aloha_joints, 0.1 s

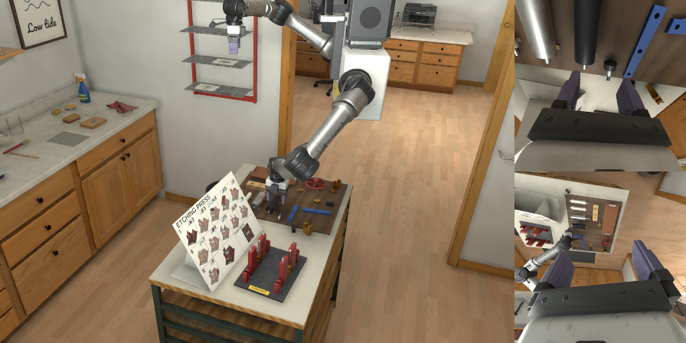R joints 122 21 -99 79 -62 98 -123, 544 -87 699, 0 0 -100, 0 -100 0, 94. L joints 50 46 -103 110 45 -64 -30, 335 206 105, 1 -1 -100, -95 31 -1, 60. Torso joints 748. Base. Camera 345 1841 1195, 4 -86 -50, -100 -5 1
[0.871, 0.797, -1.794, 1.914, 0.791, -1.114, -0.527, 0.64, 2.124, 0.372, -1.732, 1.381, -1.074, 1.715, -2.139, 1.00, 0.748, 0.000, 0.000, 0.000]

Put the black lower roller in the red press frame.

[0.872, 0.662, -1.799, 1.835, 0.796, -1.141, -0.466, 0.64, 2.124, 0.372, -1.732, 1.382, -1.074, 1.714, -2.138, 1.00, 0.748, 0.000, 0.000, 0.000]
